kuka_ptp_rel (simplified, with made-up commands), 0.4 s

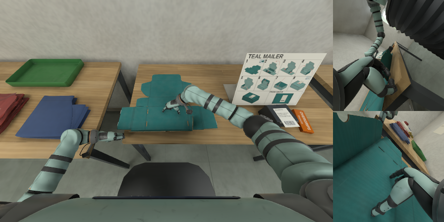R joints 51 30 -54 81 92 -65 -19, 481 -28 11, 0 -1 -100, 16 99 -1, 61, tips 13 -11 103, 13 89 103, 6 36 62. L joints -9 37 -1 105 127 -83 -72, 315 234 18, 23 -48 -85, -4 86 -50, 4, tips 15 -25 91, 16 -47 92, 5 -37 63. Torso joints 263. Base. Head 0 52. Camera 120 1 596, 53 0 -85, 0 -100 0

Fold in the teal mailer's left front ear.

R: PTP_REL {A1 -0.38, A2 -0.88, A3 -0.08, A4 -1.83, A5 -0.11, A6 0.71, A7 -1.64}
R: GRIP(60.1)
R: SET_thumb({thumb_x -0.9, thumb_y 1.0, thumb_z 0.6})
R: SET_index({index_x -1.1, index_y 0.6, index_z 0.8})
L: PTP_REL {A1 0.38, A2 0.01, A3 -0.13, A4 -0.43, A5 0.06, A6 -0.08, A7 0.06}
L: GRIP(0.2)
L: SET_thumb({thumb_x 0.3, thumb_y -4.2, thumb_z -0.9})
L: SET_index({index_x 1.3, index_y 2.9, index_z 0.1})
